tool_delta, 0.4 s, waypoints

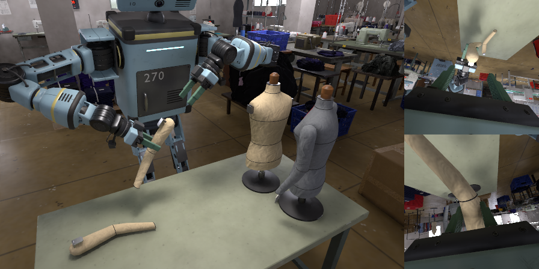R -174 479 824, 76 61 21, -28 3 96, 38. L -56 313 874, -64 71 -29, 40 -2 -92, 75. Base. Camera 733, 0 47 88, 100 0 0

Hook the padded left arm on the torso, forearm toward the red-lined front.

R446502500500492500490 L500500502500499499500 B500500500
